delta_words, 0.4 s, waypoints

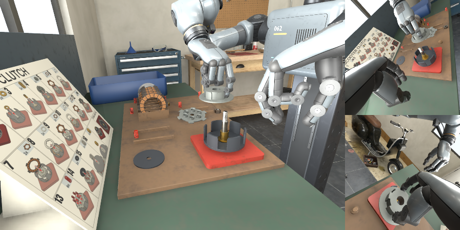R 108 145 517, 1 100 2, 51 1 -86, 33, tips 16 12 124, 26 79 125, 6 45 64, -13 42 57. L 181 125 282, 1 100 -1, 82 -1 -57, 26, tips 16 -26 124, 25 -68 125, 6 -68 125, -13 -40 66. Base. Camera 310, -2 38 92, 100 6 0

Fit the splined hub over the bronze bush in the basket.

R right 11 down 10 near 59 tipnear 1 ccw 3 close 15t504522497i498479496m500500500r500500500 L away 1 tipaway 0 close 1t500500500i500500500m500500500r500500499 B500500500
